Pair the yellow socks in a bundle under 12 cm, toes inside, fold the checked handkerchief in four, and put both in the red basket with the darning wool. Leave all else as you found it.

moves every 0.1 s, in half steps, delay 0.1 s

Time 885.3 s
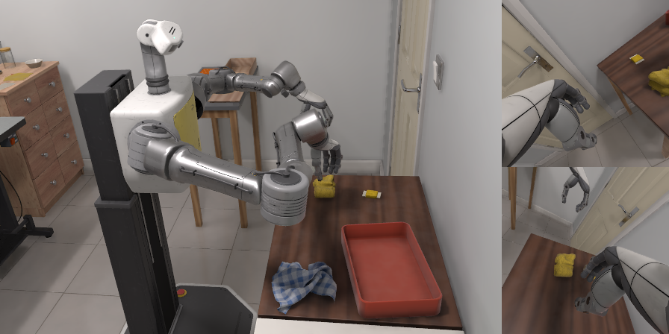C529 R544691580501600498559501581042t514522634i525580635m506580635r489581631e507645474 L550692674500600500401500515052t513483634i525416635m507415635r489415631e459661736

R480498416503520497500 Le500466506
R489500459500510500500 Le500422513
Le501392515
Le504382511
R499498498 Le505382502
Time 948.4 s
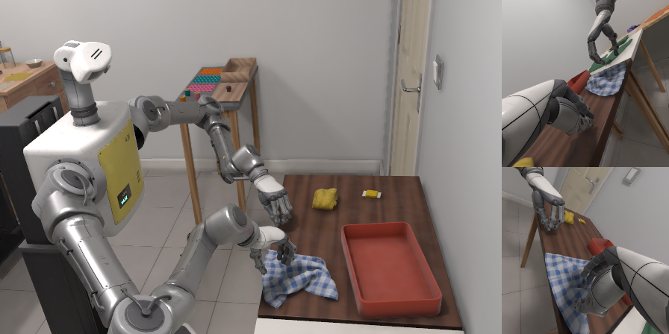C529 R500709498507600505581491557044t514521634i525581635m507580635r489581631e441660399 L506719558521592468448538577000t518455634i525442636m507439635r489442631e448671673

L486500461497492499500i499484499m500486500r500489500
L486500461497492499500r500492500
L486500461497494499500
L485502459499494498500
L485502459499492498500
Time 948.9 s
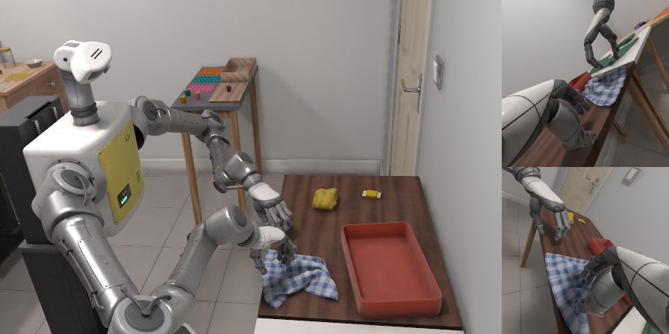C529 R500709498507600505581491557044t514521634i525581635m507580635r489581631e441660399 L504719548524592468444540572044t514479634i525419636m507419635r488420632e449683665

L486500461499492498500
L486500461497492499500
L486502461497494499500
L486508462499494498500
L488514468499494498500e500536464
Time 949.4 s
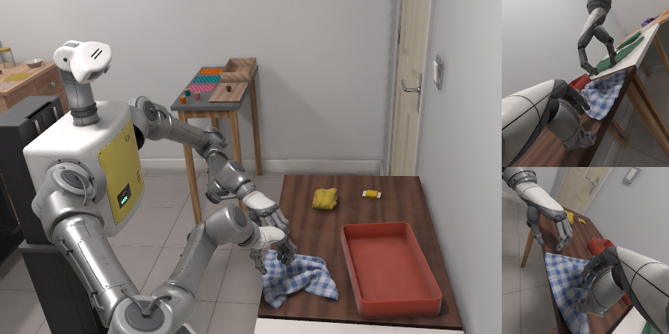C529 R500709498507600505581491557044t514521634i525581635m507580635r489581631e441660399 L500720538527591469439541568045t514480634i525419636m507419635r488419632e450695655

L493524479e493530475
L497530491499498498500t500497500i500503500m500502500r500502500e484524486
L496532499497500497500t500498500i500502500m499500500r500504500e473522497
L492526503494500494500t501493499i499504499m500502500e465520502
L492516507490500491500t500499500i500502500r500501500e453524506
